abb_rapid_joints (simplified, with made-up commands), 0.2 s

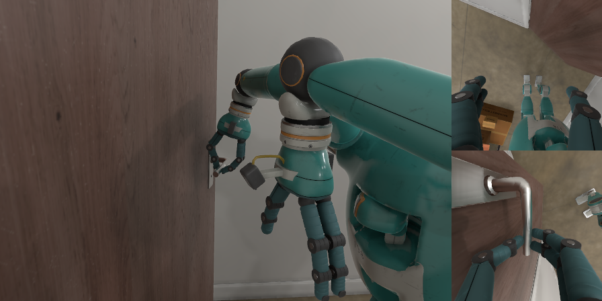R joints 150 -9 104 139 78 81 -63, 354 -364 1030, 27 -10 -96, -77 57 -28, 9, tips 0 -13 144, 12 15 146, -12 12 146. L joints 122 62 -65 105 -67 103 -15, 440 122 1078, 0 0 -100, 0 -100 0, 126, tips 0 75 145, 12 -74 147, -12 -74 147. Torso joints 416. Camera 679 453 1330, -37 -89 -28, -93 38 2
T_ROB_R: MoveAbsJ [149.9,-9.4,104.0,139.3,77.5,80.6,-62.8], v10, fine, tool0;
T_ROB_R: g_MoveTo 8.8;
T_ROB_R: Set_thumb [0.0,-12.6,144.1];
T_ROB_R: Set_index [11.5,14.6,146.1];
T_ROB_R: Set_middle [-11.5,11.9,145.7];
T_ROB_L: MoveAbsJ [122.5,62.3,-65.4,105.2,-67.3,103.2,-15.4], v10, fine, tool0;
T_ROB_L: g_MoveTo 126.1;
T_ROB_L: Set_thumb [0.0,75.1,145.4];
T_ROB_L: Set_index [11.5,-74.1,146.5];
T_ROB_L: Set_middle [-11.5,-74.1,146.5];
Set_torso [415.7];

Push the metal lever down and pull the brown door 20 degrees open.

T_ROB_R: MoveAbsJ [150.1,-9.3,103.6,139.2,77.1,80.7,-62.8], v20, fine, tool0;
T_ROB_R: g_MoveTo 0.0;
T_ROB_R: Set_thumb [0.0,-14.1,144.1];
T_ROB_L: MoveAbsJ [122.4,62.3,-65.4,105.2,-67.3,103.2,-15.4], v10, fine, tool0;
